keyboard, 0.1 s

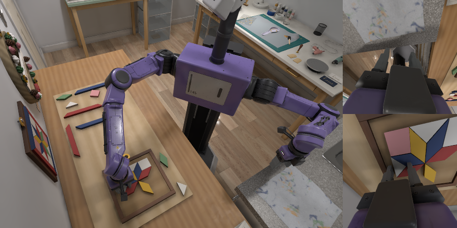R -143 892 312, 0 100 0, 86 0 50, 40. L 508 747 373, 0 100 0, -98 0 -18, 55. Base. Camera 934, 6 77 63, 100 -7 0

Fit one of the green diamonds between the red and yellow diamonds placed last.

R> d9 r7 w8 e2
